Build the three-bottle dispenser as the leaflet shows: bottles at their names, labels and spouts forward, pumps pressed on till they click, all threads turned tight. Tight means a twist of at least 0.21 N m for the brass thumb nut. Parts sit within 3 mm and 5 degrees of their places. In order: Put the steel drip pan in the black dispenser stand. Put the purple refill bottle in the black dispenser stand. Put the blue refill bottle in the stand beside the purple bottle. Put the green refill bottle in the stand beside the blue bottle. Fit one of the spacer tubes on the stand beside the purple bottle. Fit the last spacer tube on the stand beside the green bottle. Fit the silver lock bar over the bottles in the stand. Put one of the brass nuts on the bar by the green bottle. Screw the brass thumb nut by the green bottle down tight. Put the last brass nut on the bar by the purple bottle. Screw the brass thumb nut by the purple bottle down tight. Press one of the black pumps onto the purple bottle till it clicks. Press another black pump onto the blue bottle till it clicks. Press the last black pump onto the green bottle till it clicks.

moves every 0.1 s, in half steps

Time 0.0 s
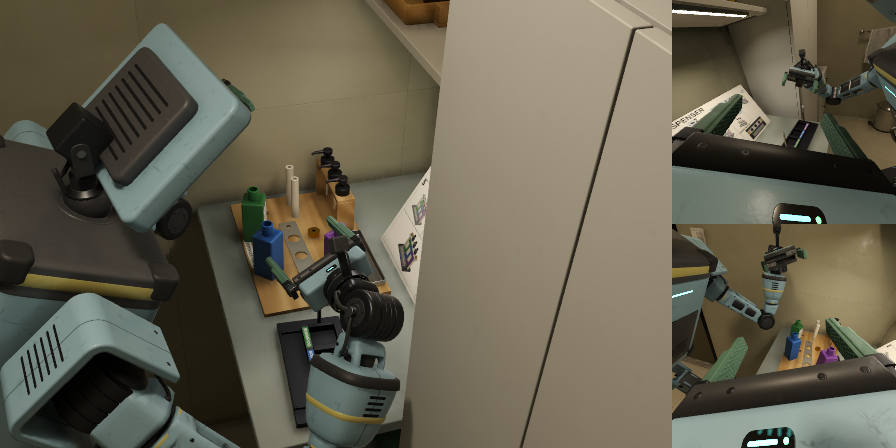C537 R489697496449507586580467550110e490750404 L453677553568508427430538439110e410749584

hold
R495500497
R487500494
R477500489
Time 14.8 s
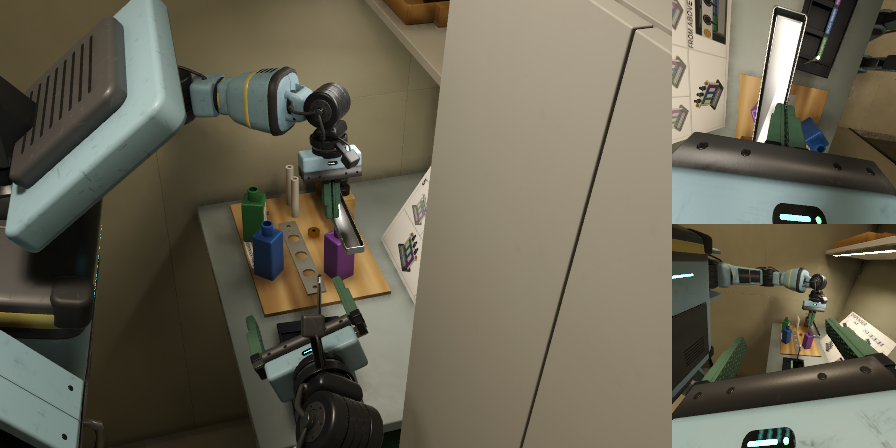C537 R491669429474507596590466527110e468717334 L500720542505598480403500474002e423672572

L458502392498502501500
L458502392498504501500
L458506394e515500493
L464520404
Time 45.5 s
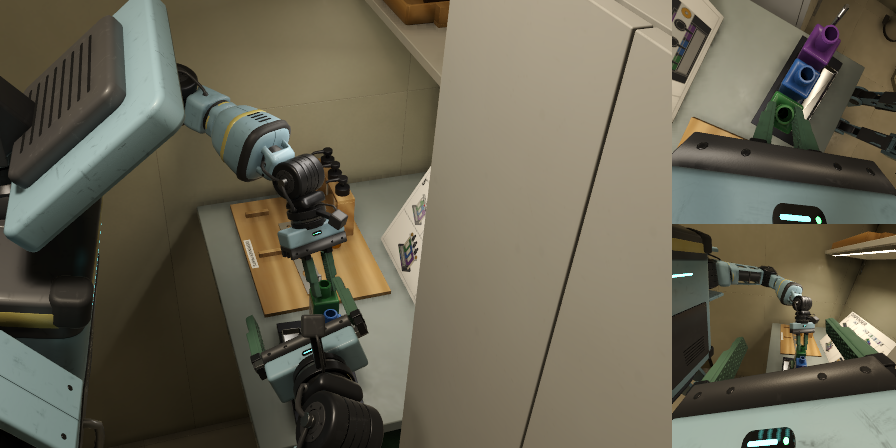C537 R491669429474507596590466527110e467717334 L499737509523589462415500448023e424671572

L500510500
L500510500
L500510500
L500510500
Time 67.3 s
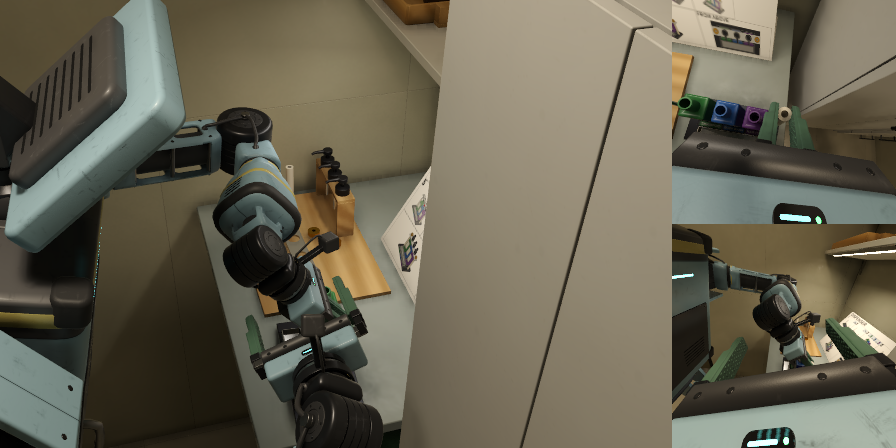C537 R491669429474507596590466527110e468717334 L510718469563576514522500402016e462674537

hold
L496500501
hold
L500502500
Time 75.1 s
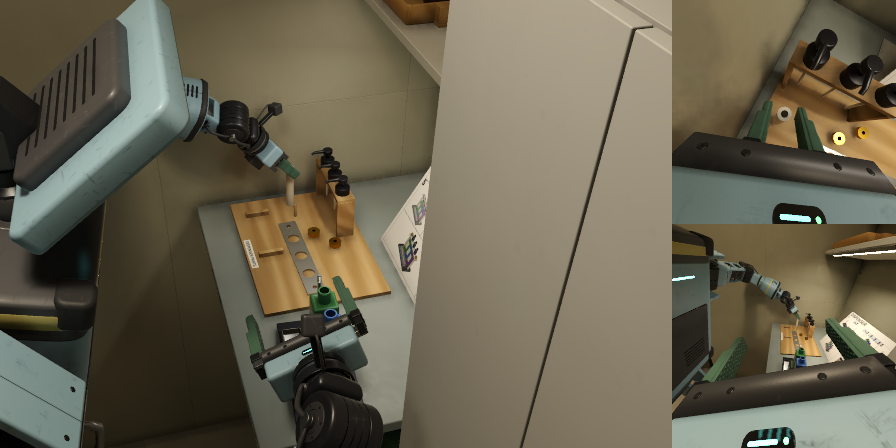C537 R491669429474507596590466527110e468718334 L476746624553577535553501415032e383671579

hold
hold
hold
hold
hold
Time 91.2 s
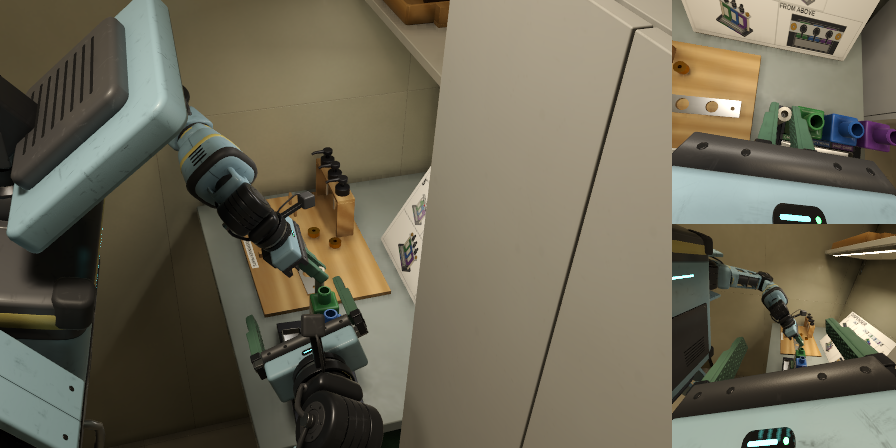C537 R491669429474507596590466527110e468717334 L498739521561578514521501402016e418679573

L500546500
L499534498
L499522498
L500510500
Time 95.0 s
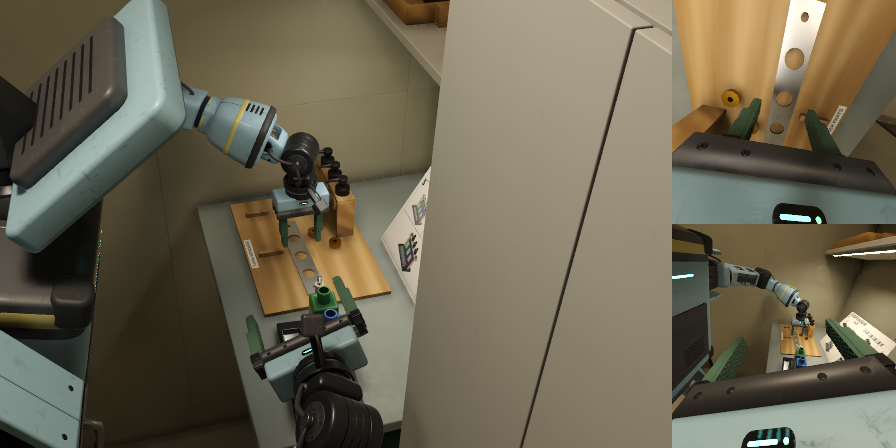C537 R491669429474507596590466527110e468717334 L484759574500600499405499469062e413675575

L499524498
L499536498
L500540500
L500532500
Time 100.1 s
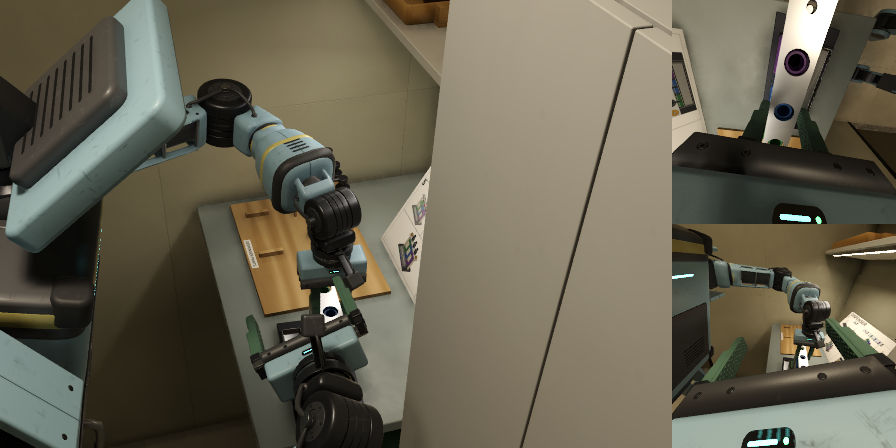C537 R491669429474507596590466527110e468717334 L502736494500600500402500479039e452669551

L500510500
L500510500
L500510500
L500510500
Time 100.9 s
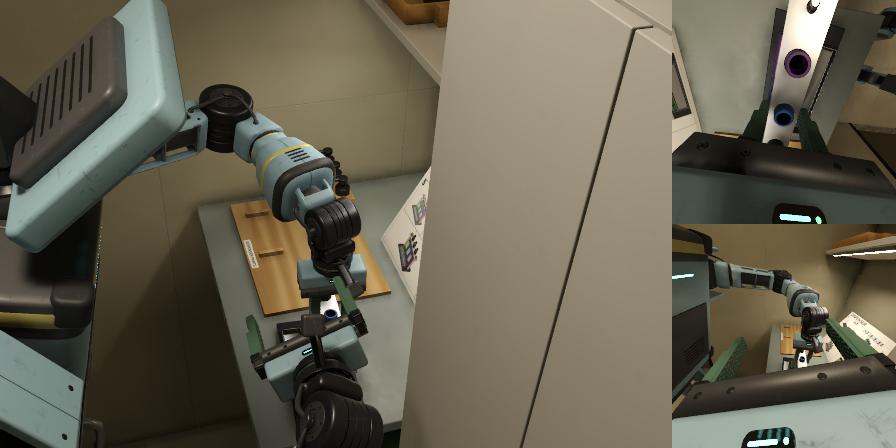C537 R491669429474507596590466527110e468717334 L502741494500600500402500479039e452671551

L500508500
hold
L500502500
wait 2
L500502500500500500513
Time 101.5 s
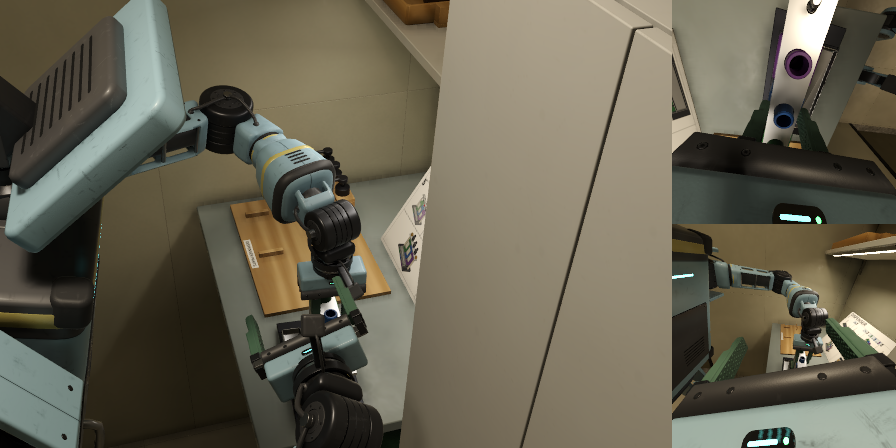C537 R491669429474507596590466527110e468717334 L502742494500600500402500479039e452672551

hold
hold
hold
L500496500
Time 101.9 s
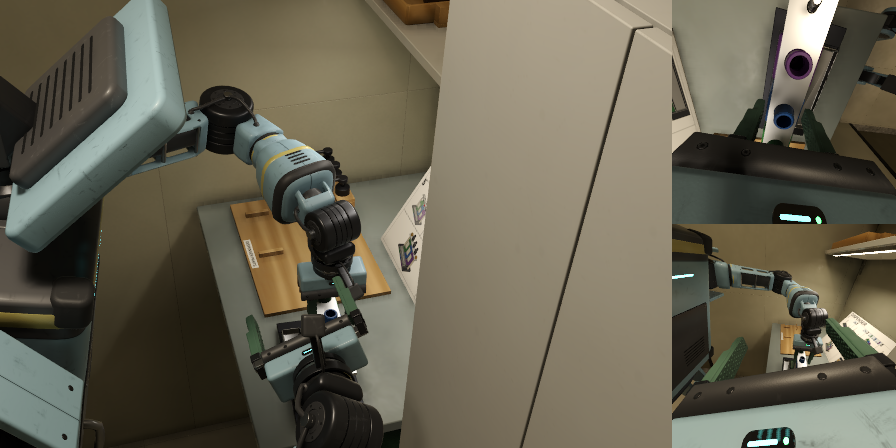C537 R491669429474507596590466527110e468717334 L502742494500600500402500479052e452672551

L500490500
L499480503500498500500
L497470511498492501500
L496466527497482499500
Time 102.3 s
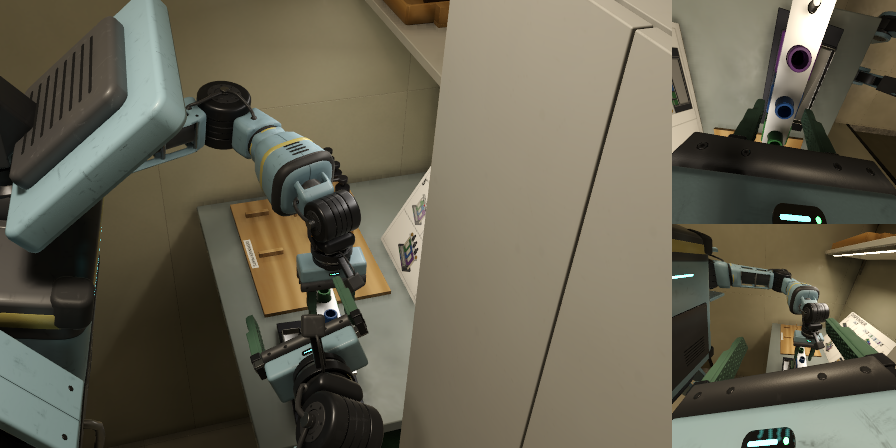C537 R491669429474507596590466527110e468717334 L501738495500600500403500477052e451670552

L494468546495468497500
L492472566492454496500
L490480583490440495500
L488488597489432493497
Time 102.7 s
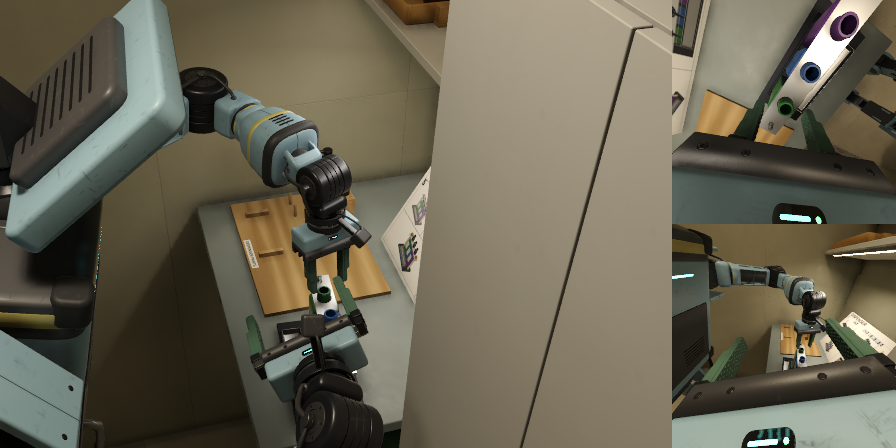C537 R491669429474507596590466527110e468717334 L499732512505600494420500440052e440668562

L485494602491428490500
L488496603492428490500e418494546
L490496604494428489500
L490498604496428489500
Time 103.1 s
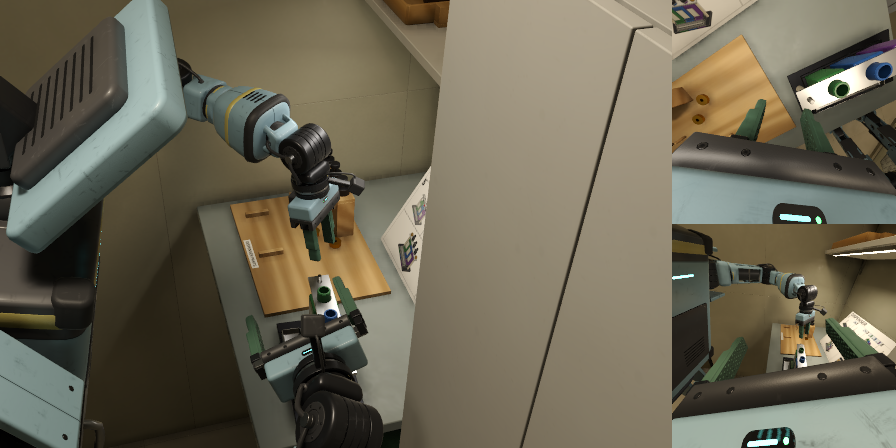C537 R491669429474507596590466527110e468717334 L497731535516599495464501407049e422668573

L488504605496428489500
L488512605498426488500
L489524601502426487500
L489538594504428486500
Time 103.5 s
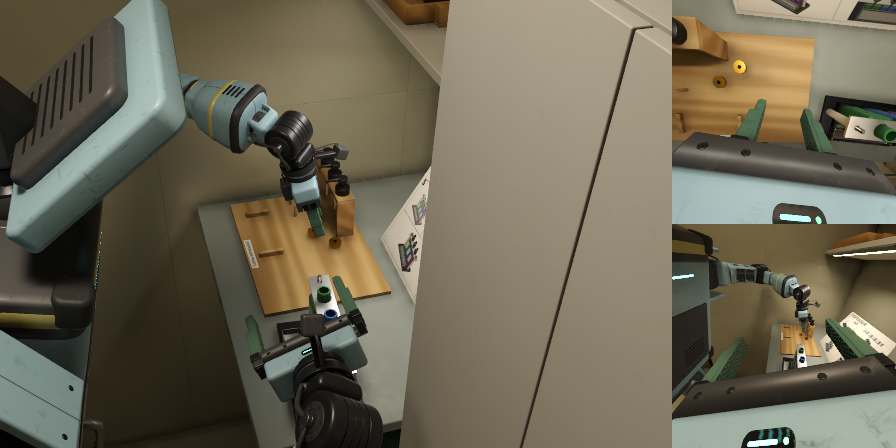C537 R491669429474507596590466527110e468717334 L494735558526596507520501402049e409669577

L490552590504428488500
L488562586504428488500
L488568586507428489500e502512499
L487566582510430491500
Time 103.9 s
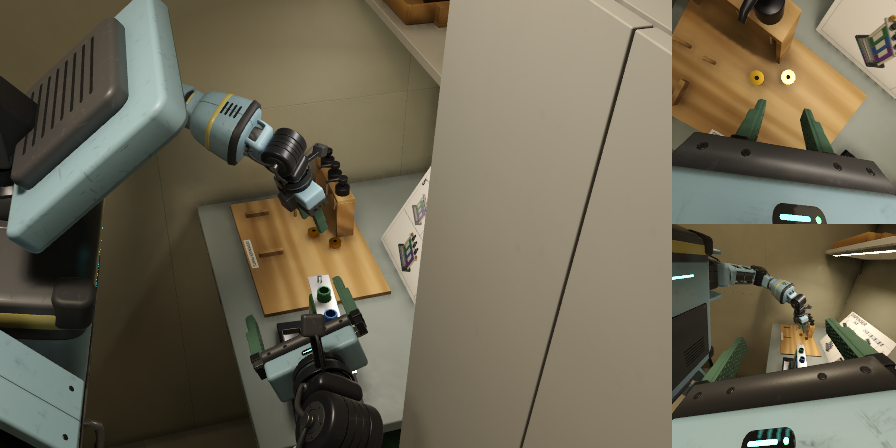C537 R491669429474507596590466527110e468717334 L491749577525593526568502427049e406673578

L488556571510436491500
L490546558506448494500
L493534542505464496500
L496520525503478497500
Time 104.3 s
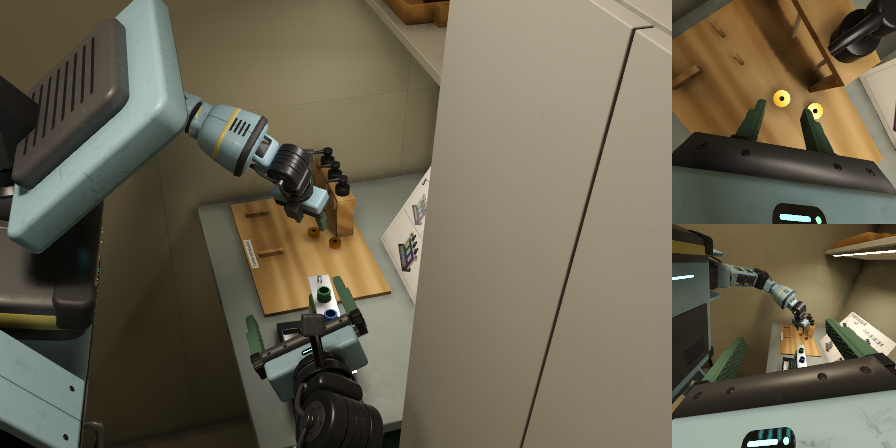C537 R491669429474507596590466527110e468717334 L489758589518591538589501455049e409676576

L497508509502490499500
hold
L500500500500500500500
hold
L501504502500500500493
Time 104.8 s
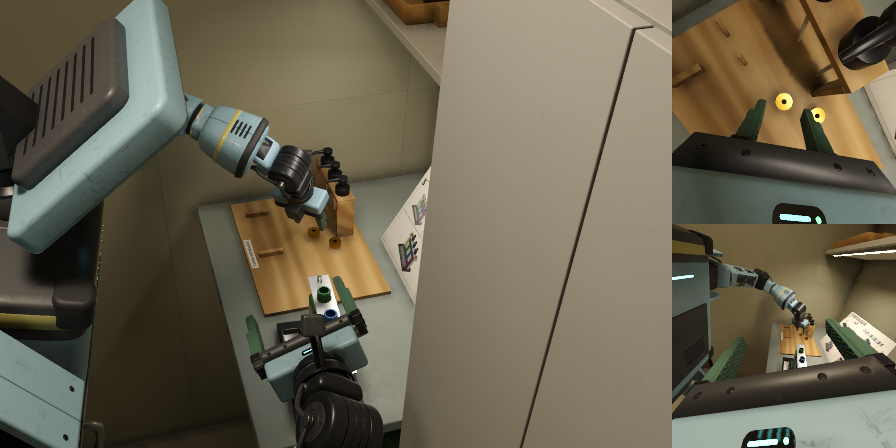C537 R491669429474507596590466527110e468717334 L489758590517591539590501457049e410677576

L503512503
L504522505
L503530509
L506532511
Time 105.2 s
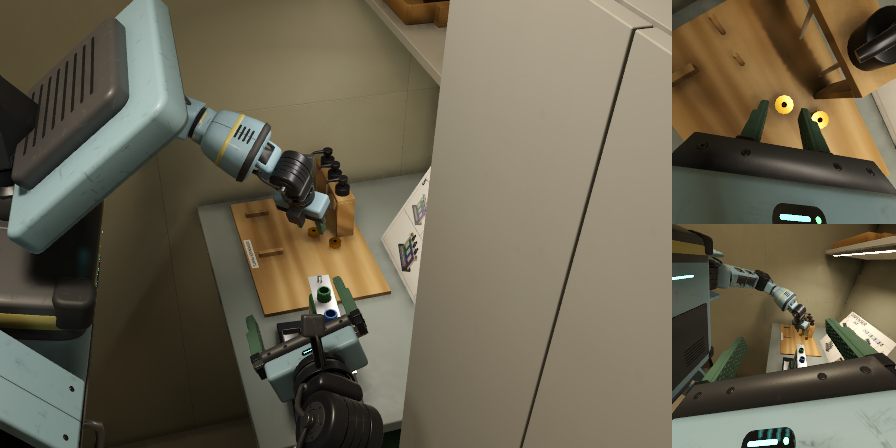C537 R491669429474507596590466527110e468717334 L489763591517591539590502457042e411679576

L505526509
L503520508
L502512506
L501506504
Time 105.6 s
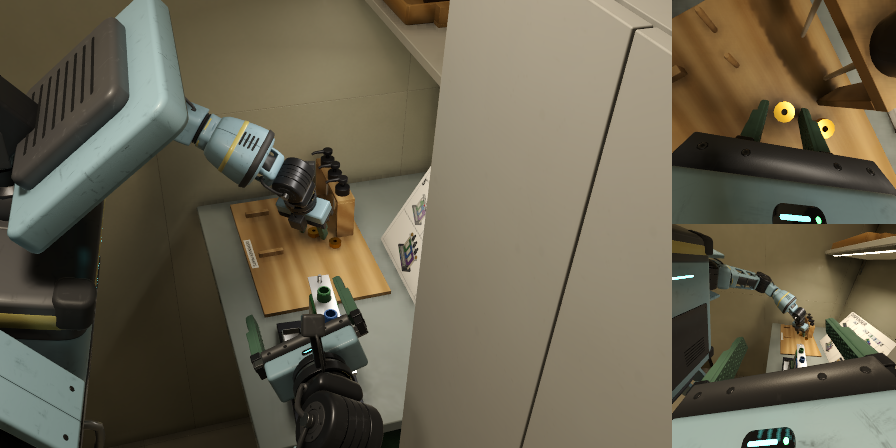C537 R491669429474507596590466527110e468717334 L490767593517591539590502457042e413681575

hold
L500502500
L500502500500500500460
L500500500500500500460
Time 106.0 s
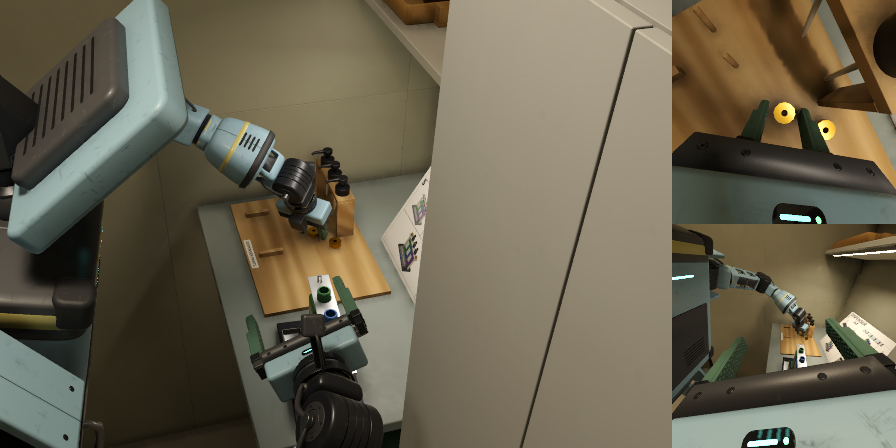C537 R491669429474507596590466527110e468717334 L490768593517591539590502457034e414681575

L500500500500500500466
hold
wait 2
L501490497
L501478496500502500500
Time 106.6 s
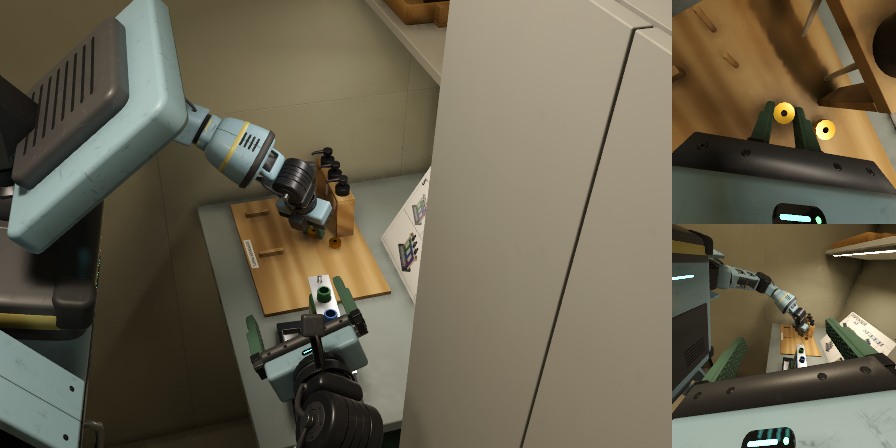C537 R491669429474507596590466527110e468718334 L490767593517591539590502457027e413681575

L502458487500510500500
L501442472500520500500
L504424456500530500500e468466511
L506414441500540500500e468464511
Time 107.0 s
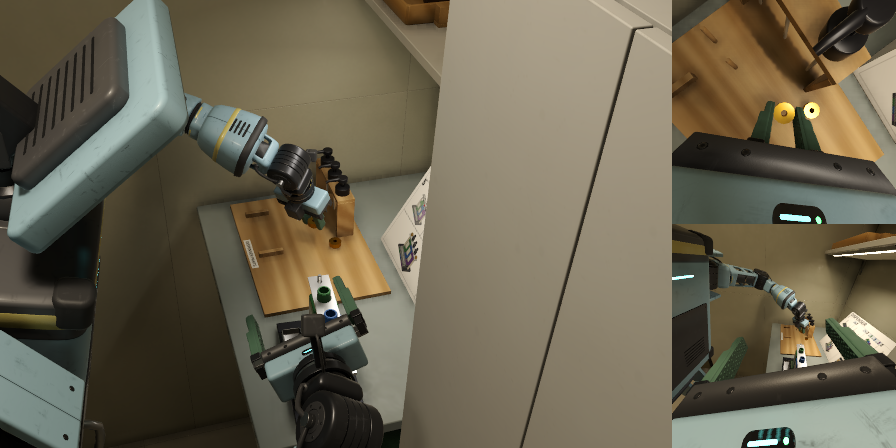C537 R491669429474507596590466527110e468717334 L491755587523591536583501444027e408676577

L508408428500546500500
L507414420500550500500
L511424412500552500500
L510444404498554501500
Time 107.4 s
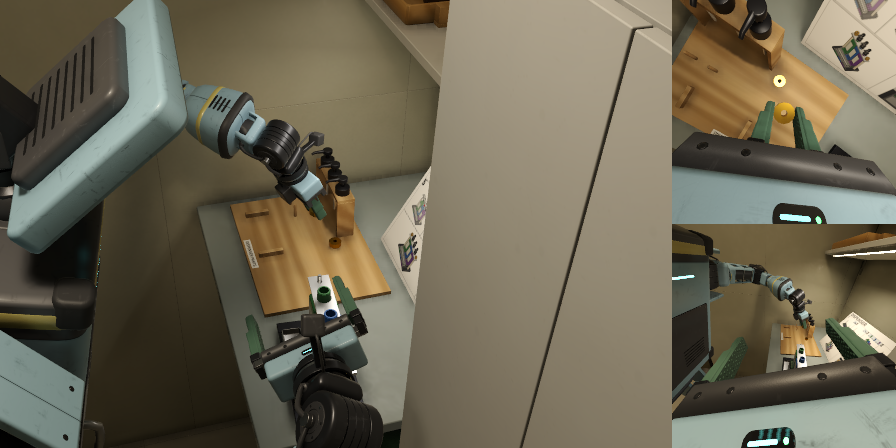C537 R491669429474507596590466527110e468717334 L493736569534590525557501418027e402670578

L510466391498554501500
L510482383500552500500
L510498377500552500500e534496495
L510504379500550500500
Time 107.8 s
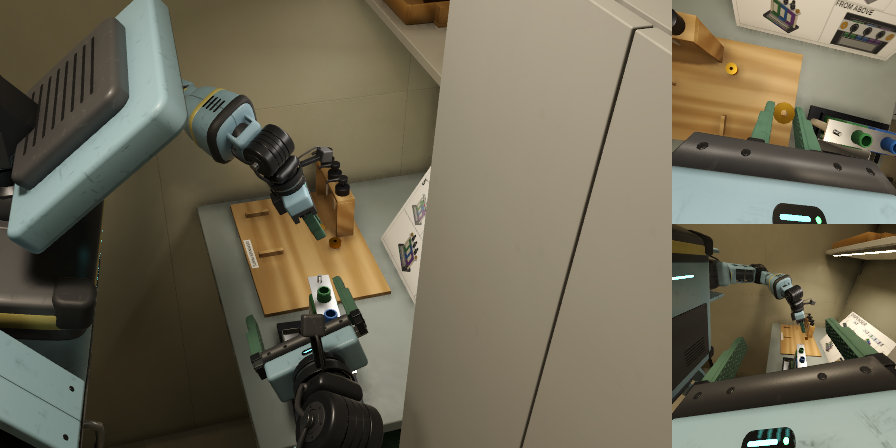C537 R491669429474507596590466527110e468718334 L495731544541591509519501402027e407670577

L508508390500546500500
L505510408498540501500
L503506434498528501500
L501504458498518501500
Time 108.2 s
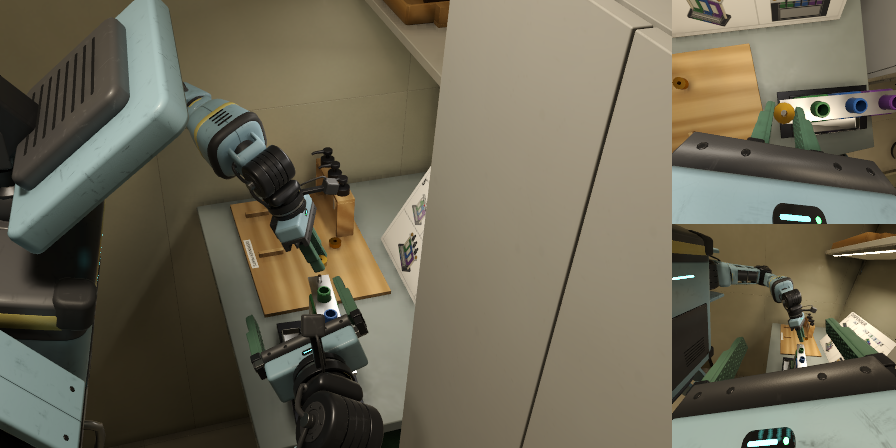C537 R491669429474507596590466527110e468718334 L497733523542591497490501401027e416671575

L499502479
hold
hold
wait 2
L501502502
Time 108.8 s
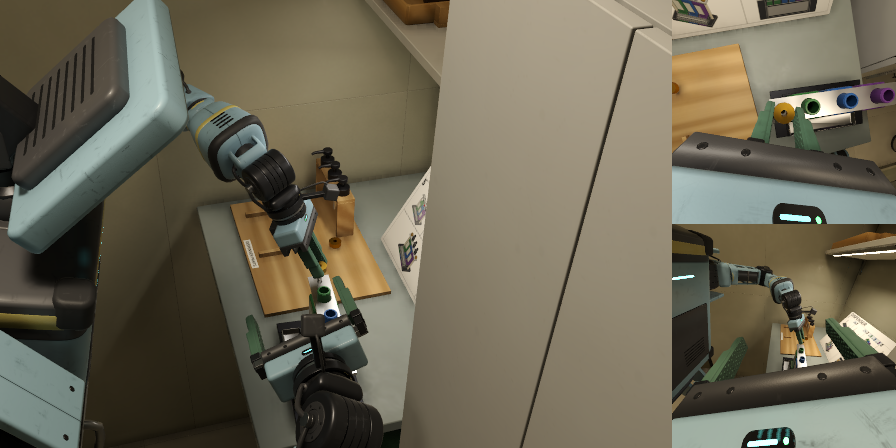C537 R491669429474507596590466527110e468718334 L496733521541591494486500401027e417671575

L501506502
L500510500
L500510500
L500510500502502499500
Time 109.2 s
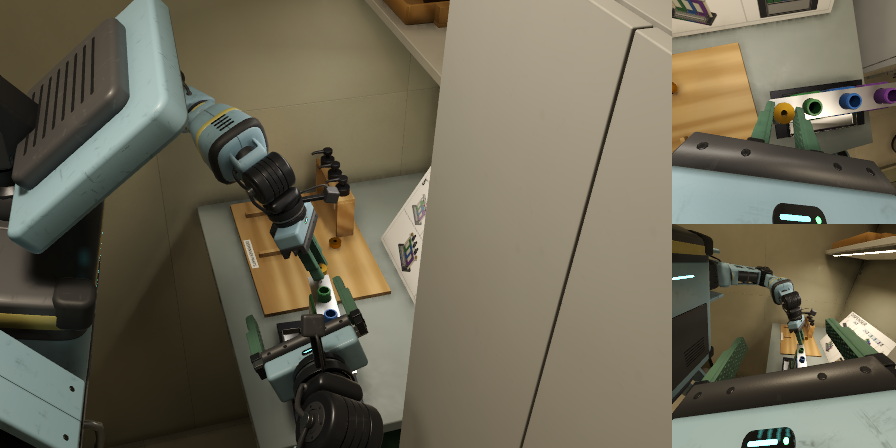C537 R491669429474507596590466527110e468718334 L497735521541591494487500401027e417672574

L500512500
L500512500500500500500
L500512500
L500510500
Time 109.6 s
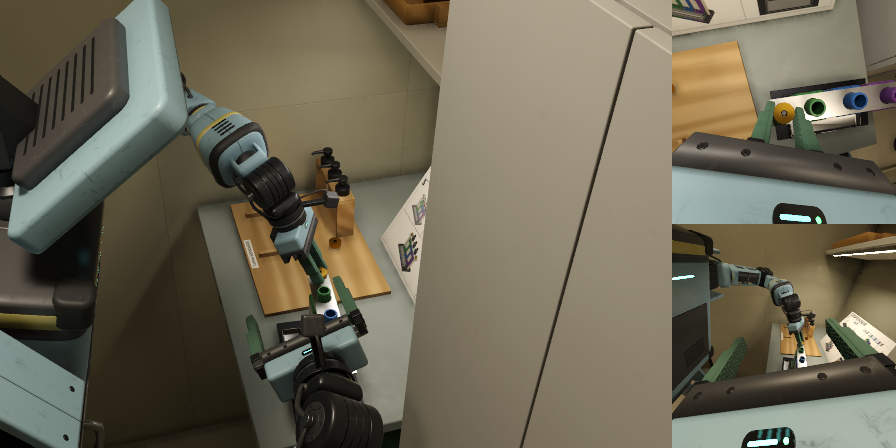C537 R491669429474507596590466527110e468718334 L497738521541591494486500401027e418673574

L501508502
L500500500
hold
hold
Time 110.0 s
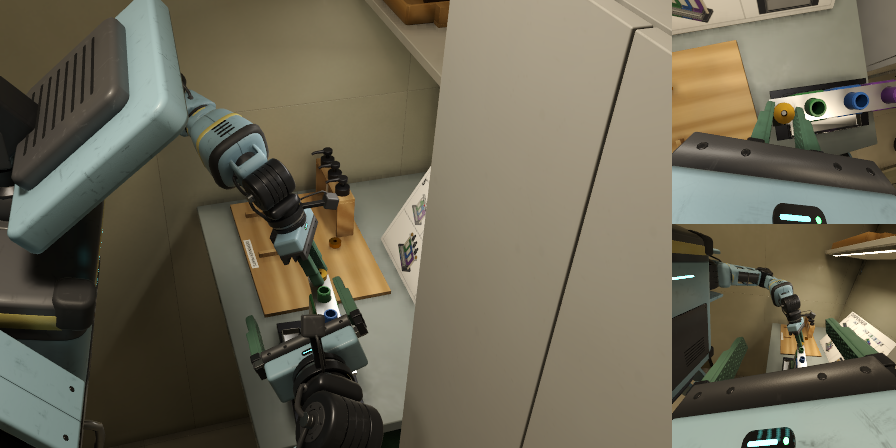C537 R491669429474507596590466527110e468718334 L497738521542591495486500401027e418673574

hold
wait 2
L501500502500500500510
L501500502500500500507
hold
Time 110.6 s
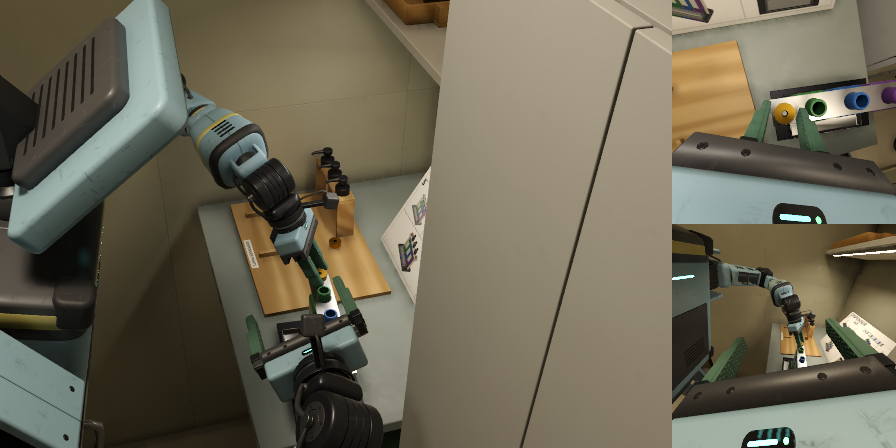C537 R491669429474507596590466527110e468718334 L497738521542591494486500401033e418673574

hold
hold
L500500500500492506500
L500502500499480515500
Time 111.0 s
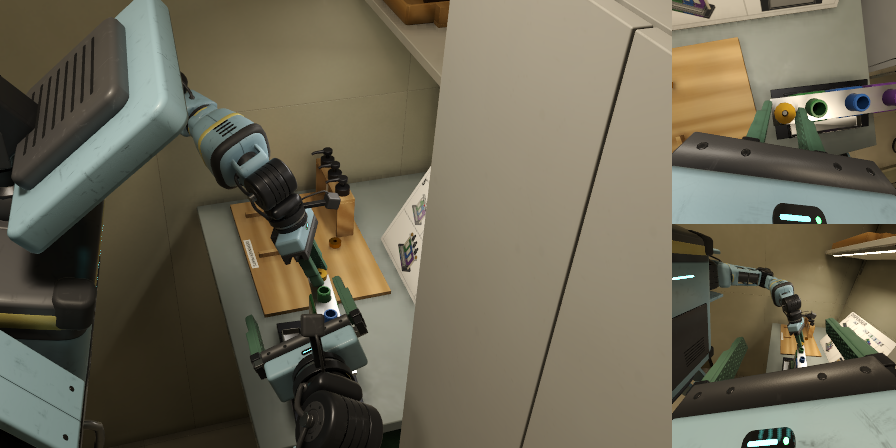C537 R491669429474507596590466527110e468718334 L497738521539592496490500400034e419673574

L500502500496468527500
L499502503495460535500
L498502501496456537500
L497504499496456537500
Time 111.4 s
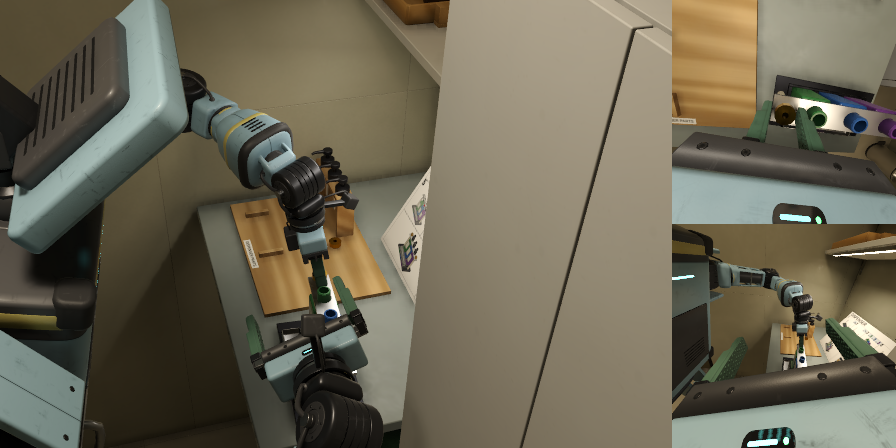C537 R491669429474507596590466527110e468718334 L496739521514599501522498402034e428673570

L497502499496464531500
L500500500497474522500
L500500500499486511500
L500500500501496504500
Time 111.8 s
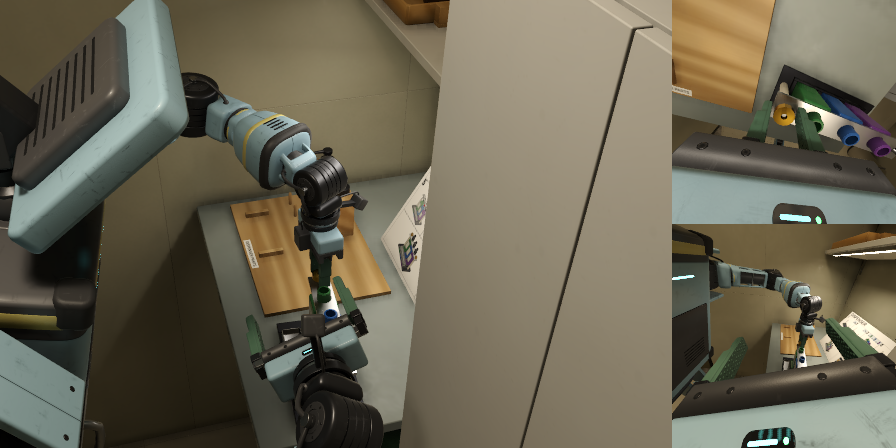C537 R491669429474507596590466527110e468718334 L496739521500600500538500407034e435673566

hold
hold
L498500501500454500500e498496501
L497500499500406500500
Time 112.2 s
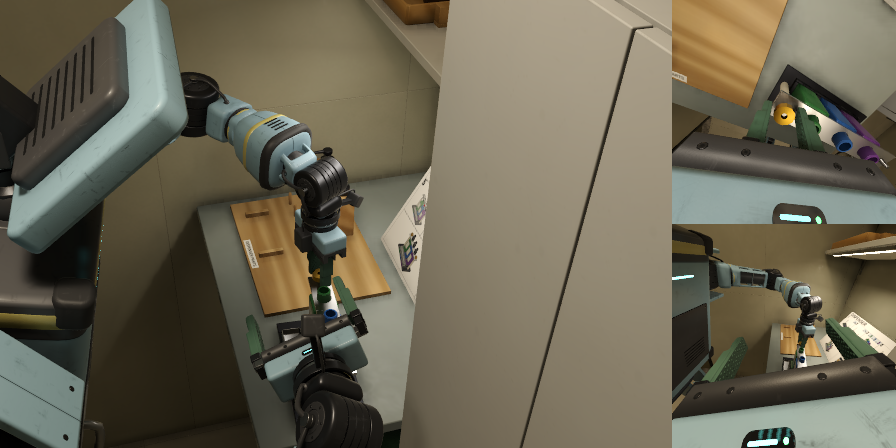C537 R491669429474507596590466527110e468717334 L496739521500600501559501419034e435673566

L499500498499390498500
L500502500499390498500
L501500502500390500500e501498502
L500500500498388501500
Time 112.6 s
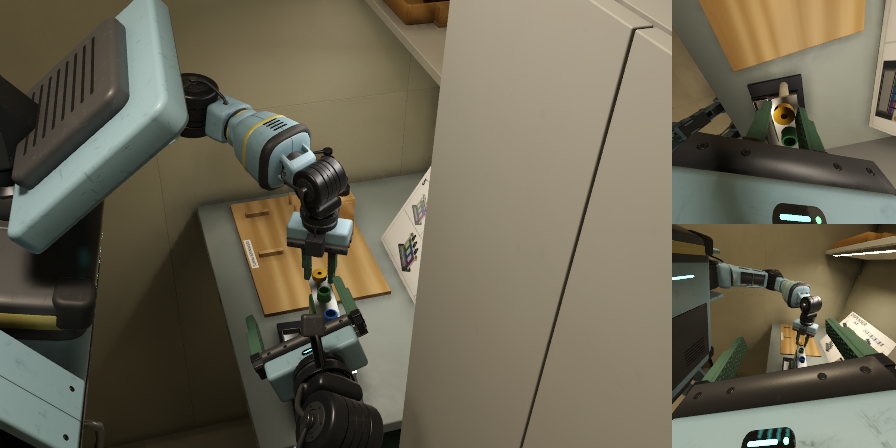C537 R491669429474507596590466527110e468718334 L496739521500600501599500490034e435673566

L500500500498388501500
L500498500500404500466
L500500500500484500500
L499500498500570500500e502494499
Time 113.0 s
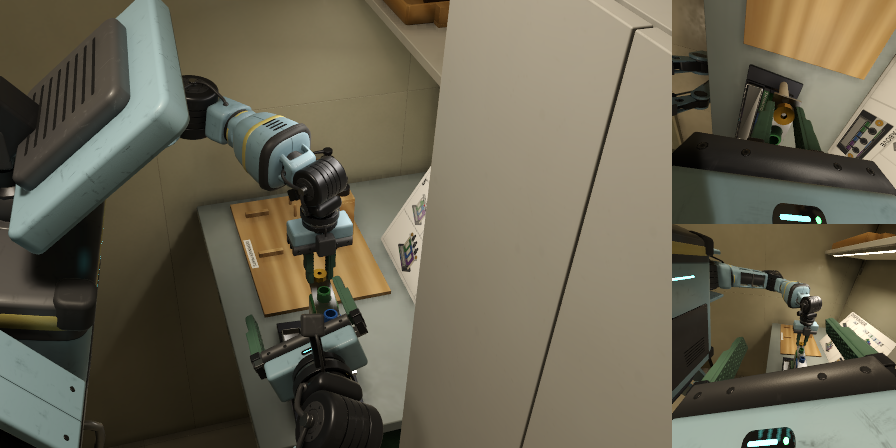C537 R491669429474507596590466527110e468718334 L496739521500600500597500525027e435674566

L500500500500608500500
L500500500500614500500
L500500500500614500500
L499500498502614499500e502492499
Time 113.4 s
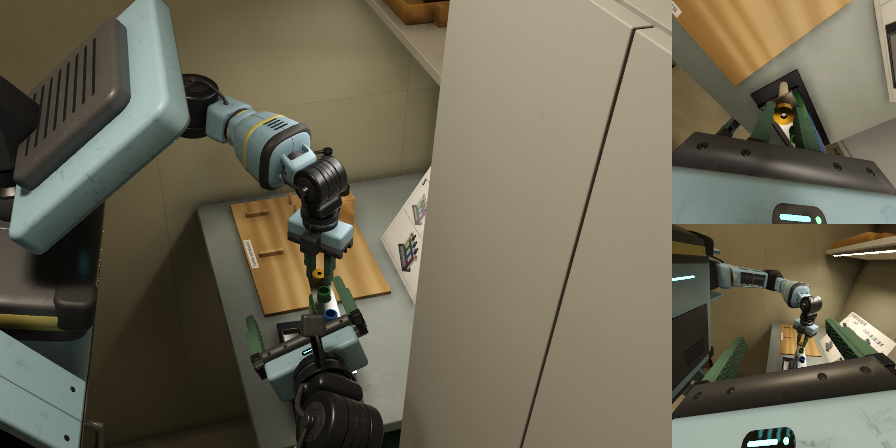C537 R491669429474507596590466527110e468718334 L496739521500600500582500443027e435673566

L499500498502614499500
L498500501500614500500
L498500501501614502500
L498500501501612502500e502494499
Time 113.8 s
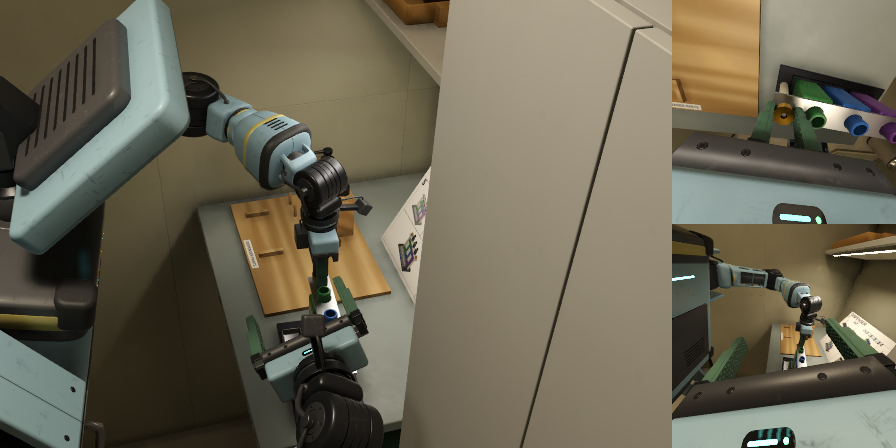C537 R491669429474507596590466527110e468718334 L496739521500600500510500400027e435673566

L498500501500612500500
L498500501500614500500
L498500501500614500500
L499500503502614499500e502492499
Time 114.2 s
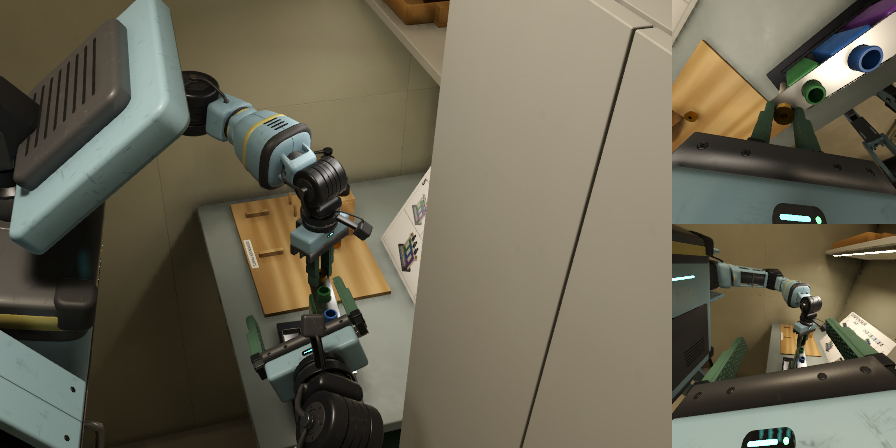C537 R491669429474507596590466527110e468718334 L496739521500600500431500428027e435672566

L499500503503614501500
L499500503503614501500
L499500503500612500500
L499500503500614500500e500494500
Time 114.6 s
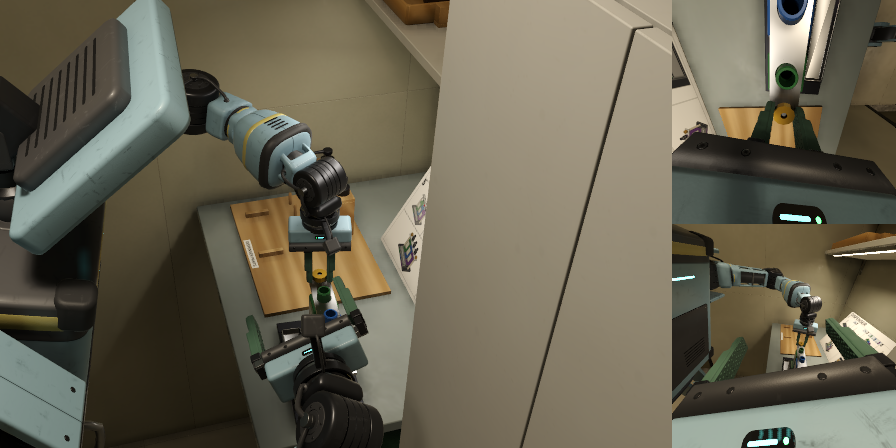C537 R491669429474507596590466527110e468718334 L496739521500600500400500495026e435671566

L501500502502614499500
L501500502502614499500
L501500502500614500500
L501500502500612500500e500494500
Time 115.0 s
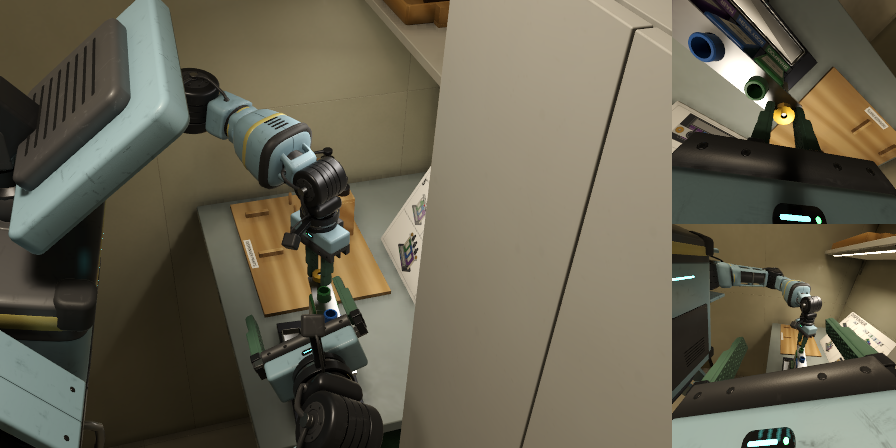C537 R491669429474507596590466527110e468718334 L496739521500600500440500580026e435671566

L501500502502612499500
L501500502502614499500
L501500502502614499500
L501500502502606499500
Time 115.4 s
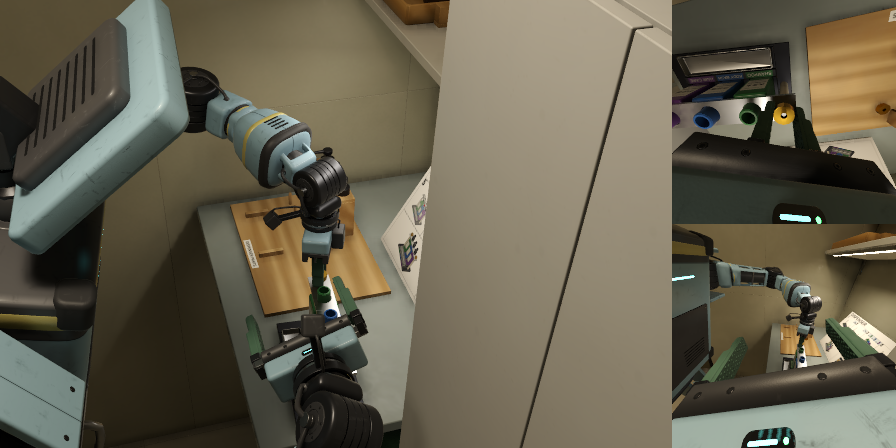C537 R491669429474507596590466527110e468718334 L496739521500600500521500598026e435670566

L501500502500566500500e501492497
hold
L500500500502504499500
hold
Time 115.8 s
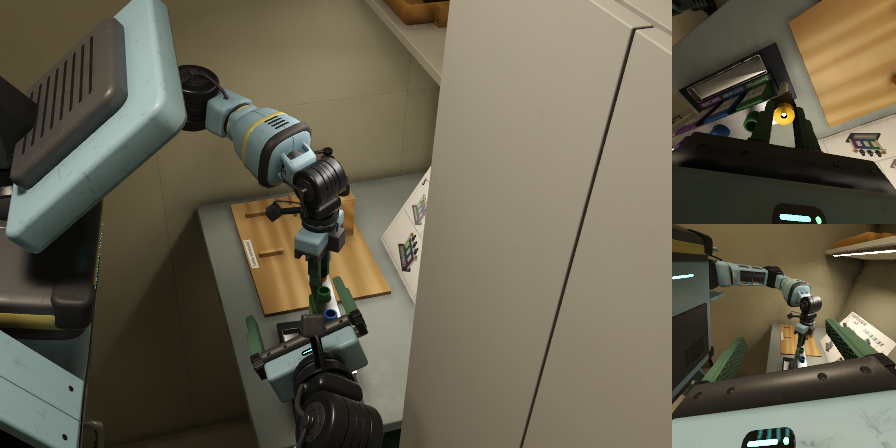C537 R491669429474507596590466527110e468717334 L496739521500600500540500592026e435669566

hold
L500500500500450500510
L500500500500402500508
L500500500500388500500
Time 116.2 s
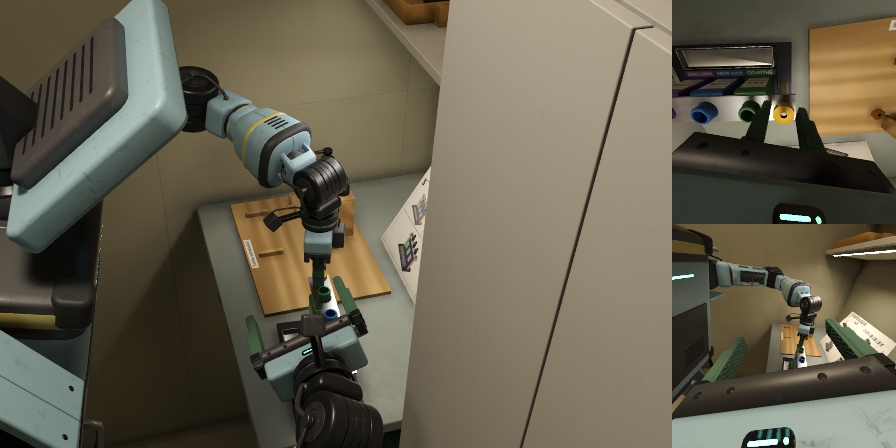C537 R491669429474507596590466527110e468717334 L496739521500600500494500600034e435670566

L500502500500388500500
L500500500500386500500e502498499
L500500500500386500500
L502498499500386500500
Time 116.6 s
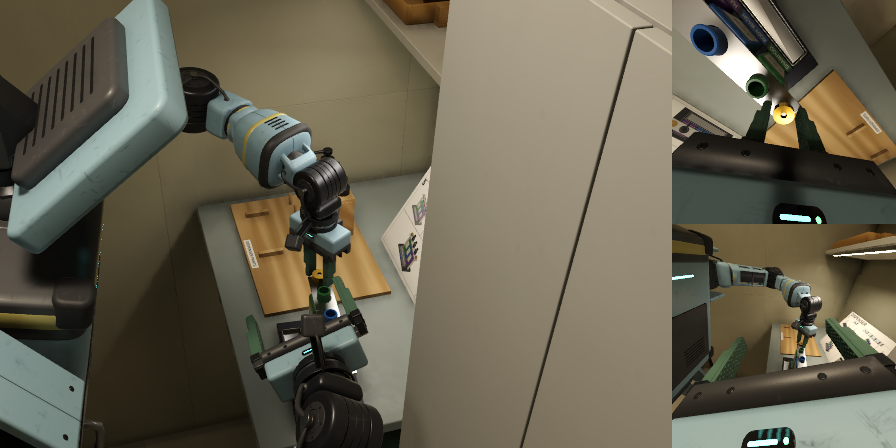C537 R491669429474507596590466527110e468717334 L496739521500600501420499560034e435670566

L500500500500386500500
L500500500499386498500e498500501
L500500500499388498500
L500500500500388500500
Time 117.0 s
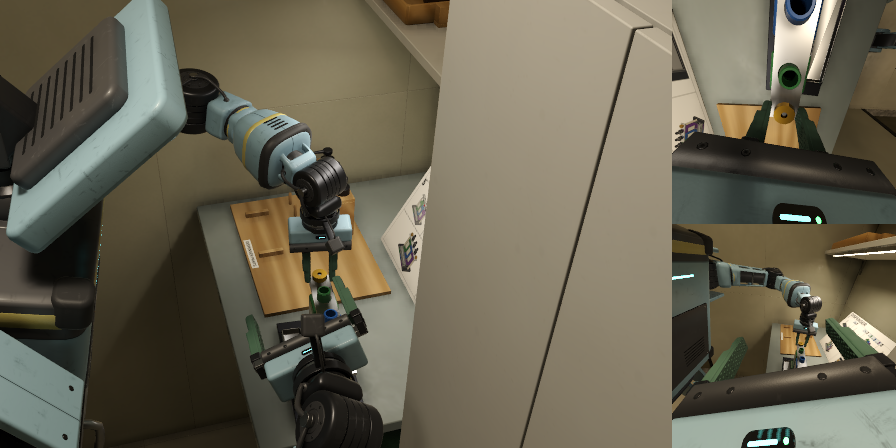C537 R491669429474507596590466527110e468717334 L496739521500600501402500479034e435671566

L498502501498386501500
L500500500497386499500e499500503
L500500500500386500500
L500500500500386500500
